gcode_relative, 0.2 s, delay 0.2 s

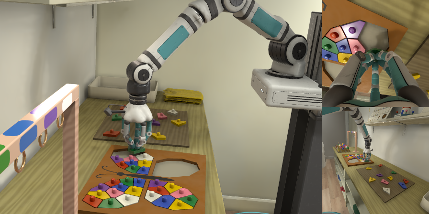R 610 297 811, 0 0 -100, -61 -79 0, 8, tips 0 -12 146, 12 -4 146, 7 10 146, -7 10 146, -11 -4 146. Base. Camera 493 1521 1313, 3 -96 -28, -100 -5 7

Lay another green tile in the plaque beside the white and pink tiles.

G91 G1 X-0.6 Y-0.1 Z-3.3 A0.9 B-0.5 C1.0 S0.0
